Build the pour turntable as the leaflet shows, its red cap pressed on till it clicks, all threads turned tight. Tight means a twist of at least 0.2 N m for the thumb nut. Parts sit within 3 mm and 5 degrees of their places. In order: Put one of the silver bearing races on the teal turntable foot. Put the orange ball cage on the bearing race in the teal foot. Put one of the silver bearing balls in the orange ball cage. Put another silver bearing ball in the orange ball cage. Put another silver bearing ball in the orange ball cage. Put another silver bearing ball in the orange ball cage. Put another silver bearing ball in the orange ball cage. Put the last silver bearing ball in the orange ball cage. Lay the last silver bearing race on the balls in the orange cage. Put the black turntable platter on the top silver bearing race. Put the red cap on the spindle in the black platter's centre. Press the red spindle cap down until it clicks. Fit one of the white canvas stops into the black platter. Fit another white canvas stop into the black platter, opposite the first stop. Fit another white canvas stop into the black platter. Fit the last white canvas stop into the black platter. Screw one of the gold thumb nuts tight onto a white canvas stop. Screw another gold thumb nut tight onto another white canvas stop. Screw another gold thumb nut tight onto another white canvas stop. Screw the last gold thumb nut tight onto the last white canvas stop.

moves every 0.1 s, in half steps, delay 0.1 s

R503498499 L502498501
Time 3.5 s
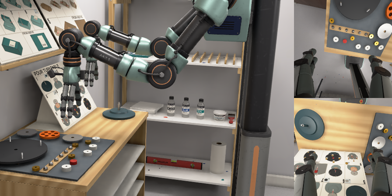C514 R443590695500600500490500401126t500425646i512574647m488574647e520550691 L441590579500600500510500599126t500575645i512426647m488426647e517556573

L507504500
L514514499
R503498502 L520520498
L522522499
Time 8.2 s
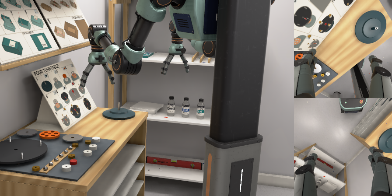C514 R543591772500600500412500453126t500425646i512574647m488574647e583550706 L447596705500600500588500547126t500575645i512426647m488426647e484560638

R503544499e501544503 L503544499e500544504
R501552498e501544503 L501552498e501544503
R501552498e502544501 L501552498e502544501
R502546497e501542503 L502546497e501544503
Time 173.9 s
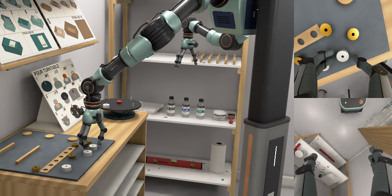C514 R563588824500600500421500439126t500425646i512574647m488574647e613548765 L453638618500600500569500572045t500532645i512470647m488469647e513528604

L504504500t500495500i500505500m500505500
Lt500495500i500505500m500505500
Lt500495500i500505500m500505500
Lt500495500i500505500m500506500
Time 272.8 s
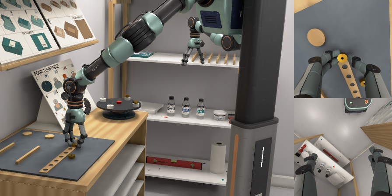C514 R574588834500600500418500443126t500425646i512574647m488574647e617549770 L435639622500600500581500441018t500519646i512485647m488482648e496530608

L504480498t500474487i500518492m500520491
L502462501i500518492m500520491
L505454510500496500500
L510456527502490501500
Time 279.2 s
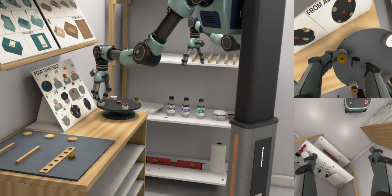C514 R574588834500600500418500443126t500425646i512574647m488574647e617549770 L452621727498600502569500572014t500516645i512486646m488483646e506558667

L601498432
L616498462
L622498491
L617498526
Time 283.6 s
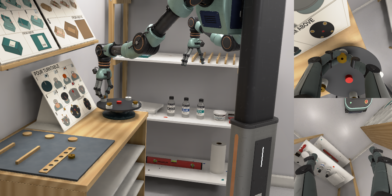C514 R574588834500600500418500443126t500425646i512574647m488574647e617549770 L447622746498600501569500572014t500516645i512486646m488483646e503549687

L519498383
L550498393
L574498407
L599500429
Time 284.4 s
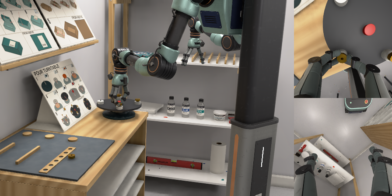C514 R574588834500600500418500443126t500425646i512574647m488574647e617549770 L478622720498600502569500572014t500516645i512486646m488483646e525566653

L595498571
L563498559
hold
L508498498
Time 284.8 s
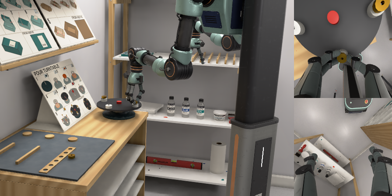C514 R574589835500600500418500443126t500425646i512574647m488574647e617549770 L491622731498600501569501572014t500516645i512486646m488483646e538568664

hold
hold
L515498541
L523500591
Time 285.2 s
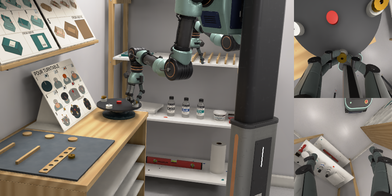C514 R573588834500600500418500443126t500425646i512574647m488574647e617549770 L492622732498600501569500572014t500516645i512486646m488483646e539568666

L508496623
L475498620
L443498603
L417496583
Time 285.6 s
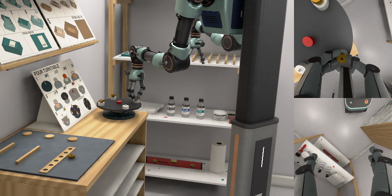C514 R574588835500600500418500443126t500425646i512574647m488574647e617549770 L488622757498600500570501572014t500515645i512486646m488482646e532561689

L397496555
L385496529
L379496495
L383498465
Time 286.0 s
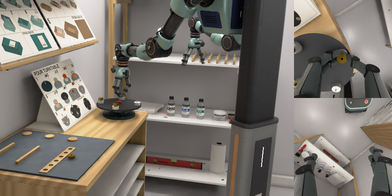C514 R574588834500600500418500443126t500425646i512574647m488574647e617549770 L466622765499600501570500572014t500516645i512487646m488482646e513547700

L397498434
L417496408
L444498387
L472498376
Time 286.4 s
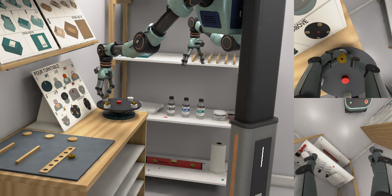C514 R574588834500600500418500443126t500425646i512574647m488574647e617549770 L448622749498600501569500572014t500516645i512486646m488482646e503548690

L507498376
L537498384
L565498404
L587498421
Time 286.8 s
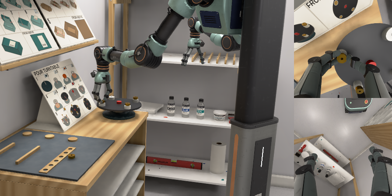C514 R574588834500600500418500443126t500425646i512574647m488574647e617549770 L454622725498600502569500572014t500516645i512487646m488482646e508559665

L606500447
L617500472
L607498501
L594498519
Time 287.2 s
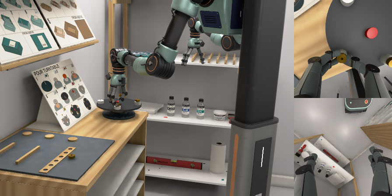C514 R574588834500600500418500443126t500425646i512574647m488574647e617549770 L475622719498600501569500572014t500516645i512486646m488483646e522566652

L566498526
L547498523
L525498513
L511498504501502498500
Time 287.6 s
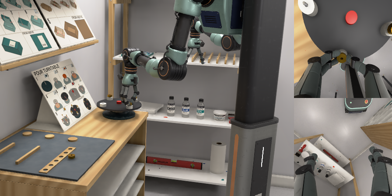C514 R574588834500600500418500443126t500425646i512574647m488574647e617549770 L485622723498600501569501573014t500515645i512485646m488483646e531568657

hold
hold
hold
Lt500487495i500512496m500511497
L503496499t500499500i500501500m500501500
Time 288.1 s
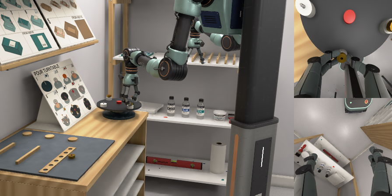C514 R574588834500600500418500443126t500425646i512574647m488574647e617549770 L485622723499600501569500573014t500515645i512485646m488483646e531568657

Lt500501500i500499500m500499500
L501492498t500502500i500498500m500498500
L501476498t500503499i500497499m500497499
L500462496t500507499i500493499m500493499
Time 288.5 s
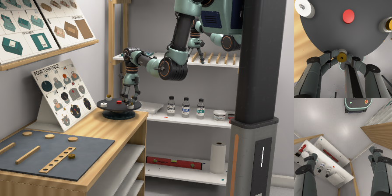C514 R574588834500600500418500443126t500425646i512574647m488574647e617549770 L486621723499600501569500572020t500518645i512482647m488480647e531568657

L493462484500498500500t500507500i500493500m500494500
L483474466500496500500m500496501
L469488442500494500500
L455498419500492500500i500499500
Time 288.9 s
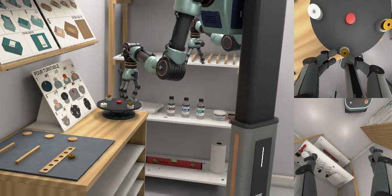C514 R574588834500600500418500443126t500425646i512574647m488574647e617549770 L483615719499600502568500573033t500525645i512476646m488475647e526566649

L447502405500488500500
L444504399500488500500
L444506399500488500500
L446510400501488498500
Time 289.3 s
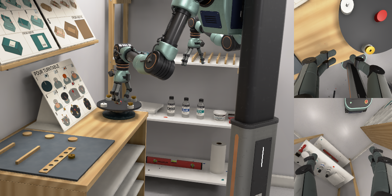C514 R574588834500600500418500443126t500425646i512574647m488574647e617549770 L472616700498600501562500578033t500525645i512475646m488475647e510555627

L448512404501488498500
L448514404500488500500
L447516401500488500500
L449516402500488500500
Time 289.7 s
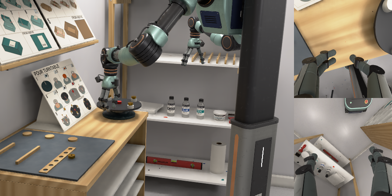C514 R574588834500600500418500443126t500425646i512574647m488574647e617549770 L461619680499600501555500584033t500525645i512475646m488475647e498536611

L448516404500490500500
L447516401500490500500
L447516401500488500500
L450516405500488500500
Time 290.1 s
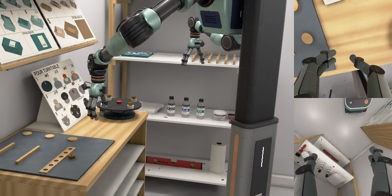C514 R574588834500600500418500443126t500425646i512574647m488574647e617549770 L449623659499600501548499588033t500525645i512475646m488475647e492521606

L452516401500488500500
L456514399500488500500
L464514397497488501500
L473514390497488501500
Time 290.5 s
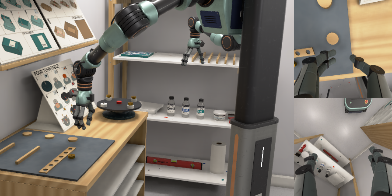C514 R574588834500600500418500443126t500425646i512574647m488574647e617549770 L439627639500600501540499592033t500525645i512475646m488475647e490517605

L485512389500488500500
L492508388500488500500
L501508386499488502500
L507506390499488502500
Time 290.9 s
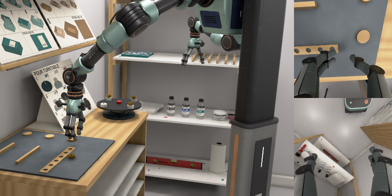C514 R574588834500600500418500443126t500425646i512574647m488574647e617549770 L435629616500600501532499595033t500525645i512475646m488475647e492515603

L510506398500490500500
L508506409498492499500
L506510436498494499500
L504514465
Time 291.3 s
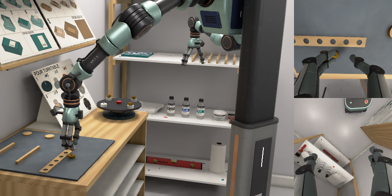C514 R574588834500600500418500443126t500425646i512574647m488574647e617549770 L436631596500600500525500597033t500525645i512475646m488475647e495520602

L503512490499498502500
hold
hold
L504496500500500500500
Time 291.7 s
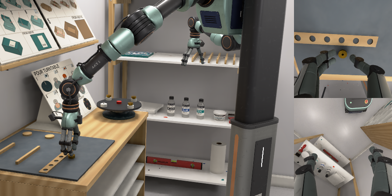C514 R574588834500600500418500443126t500425646i512574647m488574647e617549770 L436634593500600500524500597033t500525645i512475646m488475647e496522603

hold
hold
L501510498
L501520498
L504526500
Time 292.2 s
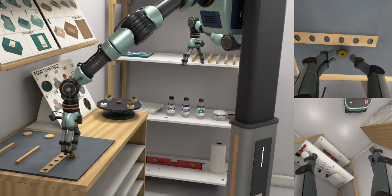C514 R574588834500600500418500443126t500425646i512574647m488574647e617549770 L436635593500600500524500597033t500525645i512475646m488475647e496526605

L504520500
L504510500
hold
hold
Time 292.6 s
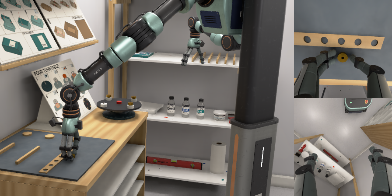C514 R574588834500600500418500443126t500425646i512574647m488574647e617549770 L437639593500600500524500597033t500525645i512475646m488475647e496529607

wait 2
Lt500496500i500505500m500506500
L502500501
Lt500496500
Lt500496500i500505500m500506499
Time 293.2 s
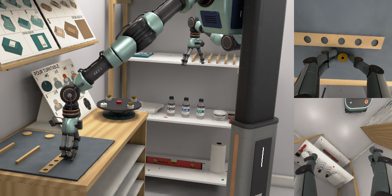C514 R574588834500600500418500443126t500425646i512574647m488574647e617549770 L436639593500600500524500597027t500522645i512479646m488476647e496530607

Lt500496500i500505500m500507499
Lt500496500i500505500
Lt500496500i500505500m500506500
L502496501t500501500i500499500
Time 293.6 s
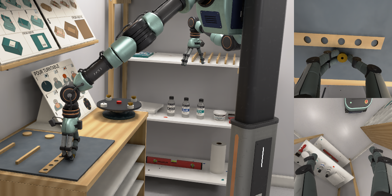C514 R574588834500600500418500443126t500425646i512574647m488574647e616549770 L436639593500600500524500597020t500519645i512483647m488480647e496530607

L503478499i500500499m500505500
L502462501t500494498i500505498m500504498
L501456514500502500500t500483494i500512496m500509496
L502460536500504500500t500482493i500512496m500509496
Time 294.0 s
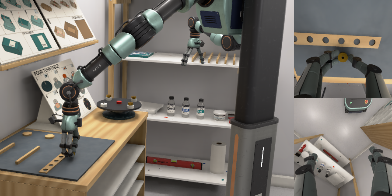C514 R573588834500600500418500443126t500425646i512574647m488574647e617549770 L436634594500600500524500597018t500519645i512484646m488483647e495522603

L501470568500508500500t500483493i500513496m500511496
L499478595500510500500t500483493i500514495m500513495
L497482610502512501500i500515495
L499482611502512501500t500482492i500515494
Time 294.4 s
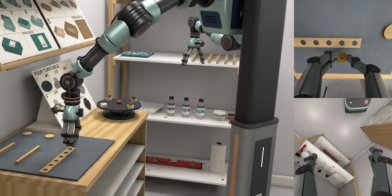C514 R574588834500600500418500443126t500425646i512574647m488574647e617549770 L436629609500600500530500595016t500516645i512484646m488483646e491514602

L500482612501512498500i500516494m500514495
L506482611501512498500
L510482611500514500500t500481491m500515494
L513480610502514501500i500517493
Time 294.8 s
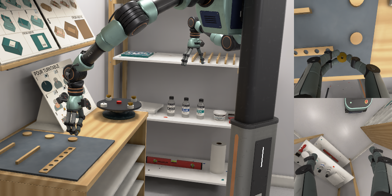C514 R574588834500600500418500443126t500425646i512574647m488574647e617549770 L436626632500600500538500592015t500516645i512484646m488483646e490517605

L517480612502512501500t500480491
L519480612500512500500i500518493
L522480607500512500500m500516494
L524480608500512500500t500479490i500518492
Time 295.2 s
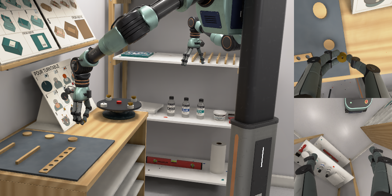C514 R574588834500600500418500443126t500425646i512574647m488574647e617549770 L438623656500600500547500588015t500516645i512484646m488483646e492527610

L526480609502512501500
L525480610502514501500t500478489i500519492m500517493
L525478610500514500500
L525480610500512500500t500477489i500520492
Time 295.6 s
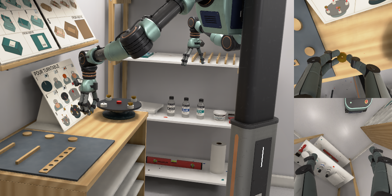C514 R574588834500600500418500443126t500425646i512574647m488574647e617549770 L443619678500600501555500584015t500516645i512484646m488483646e495542623

L525482610500512500500m500518493
L525484610500512500500
L525484610499512502500
L526488609499514502500
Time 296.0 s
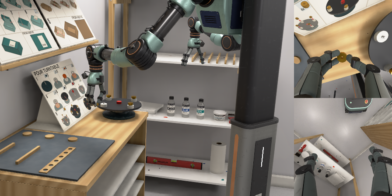C514 R574588834500600500418500443126t500425646i512574647m488574647e617549770 L447616702500600500562500579015t500516645i512484646m488483646e500554644

L525492606500512500500
L523494598500512500500
L516498570
L510500541502504501500
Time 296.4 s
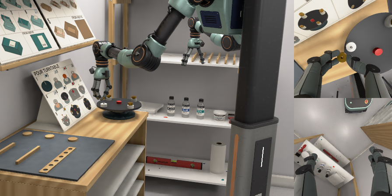C514 R574588834500600500418500443126t500425646i512574647m488574647e617549770 L452615723500600500568500573015t500516645i512484646m488483646e504557664

L505500515502502501500
L502498501
hold
hold
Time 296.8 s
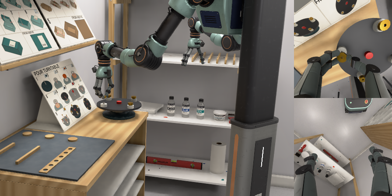C514 R574588834500600500418500443126t500425646i512574647m488574647e617549770 L452615726500600500569500572015t500516645i512484646m488483646e505557666

hold
Li500521491
L503500499501500503500
L504502498502500508500
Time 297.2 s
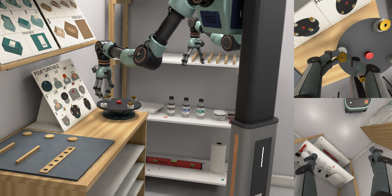C514 R574588834500600500418500443126t500425646i512574647m488574647e617549770 L452615727500600500569500572015t500516645i512484646m488483646e505558666

L507504497506500513500
L507506497509500517500
L507512497508500514500
L504516498
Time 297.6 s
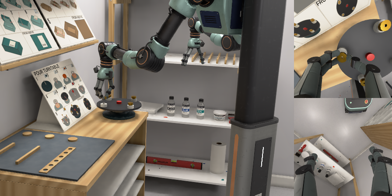C514 R574588834500600500418500443126t500425646i512574647m488574647e617549770 L453617726490599504569504572015t500516645i512484646m488483646e509560661

L501516498
L501514498
L501508498
hold
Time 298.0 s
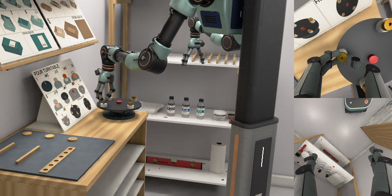C514 R574588834500600500418500443126t500425646i512574647m488574647e617549770 L453620726489599505569504572015t500516645i512484646m488483646e510561661

L504498498
hold
hold
L503498499
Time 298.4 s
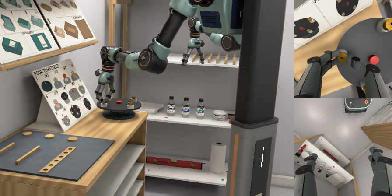C514 R574588834500600500418500443126t500425646i512574647m488574647e617549770 L453621726489599505569504572015t500516645i512484646m488483646e510561661

L504500498
L513498489
L528498477
L549498464499500497500
L570498461499500495500
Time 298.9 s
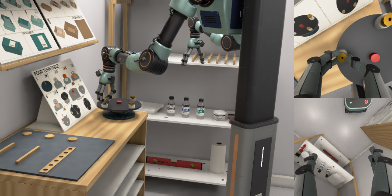C514 R574588834500600500418500443126t500425646i512574647m488574647e617549770 L456621723489599505569504572015t500516645i512484646m488483646e513562656

L596498471498500492500
L613498491496502491500
L619500520496502491500t500478490i500522490
L610500550495500492500
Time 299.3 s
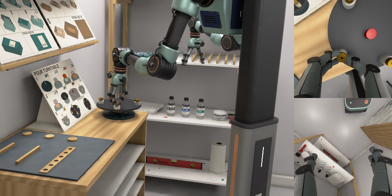C514 R574588834500600500418500443126t500425646i512574647m488574647e617549770 L476621718494600503569502572015t500516645i512484646m488483646e526567652

L591500578497500493500
L570498598499500495500
L540498612
L511500618
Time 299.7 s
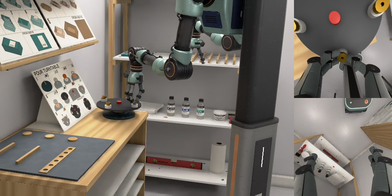C514 R574588834500600500418500443126t500425646i512574647m488574647e617549770 L493621735498600501569500572015t500517645i512485646m488484646e540567672

L477500612
L450498603
L421498585
L401498564
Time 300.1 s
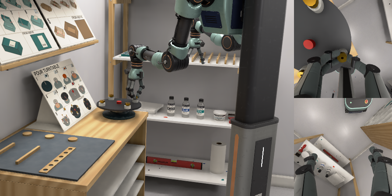C514 R574588834500600500418500443126t500425646i512574647m488574647e617549770 L487621758498600501569501572015t500517645i512485646m488484646e528558692

L387498533
L384498503
L386496469
L399498442
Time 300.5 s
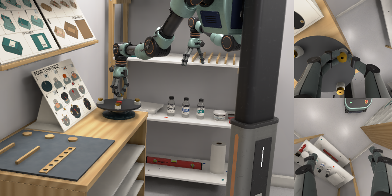C514 R574588834500600500418500443126t500425646i512574647m488574647e617549770 L464621764499600501569500572015t500517645i512485646m488484646e509546700

L416498415
L439498396
L471498385
L499498381t500477488i500520491m500516493
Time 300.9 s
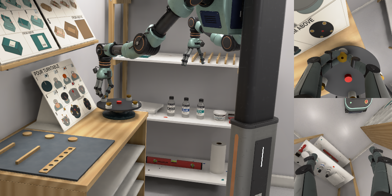C514 R574588834500600500418500443126t500425646i512574647m488574647e617549770 L448621747498600502569500572015t500517645i512485646m488484646e503551685

L531500386
L559500393
L587498417
L607500438
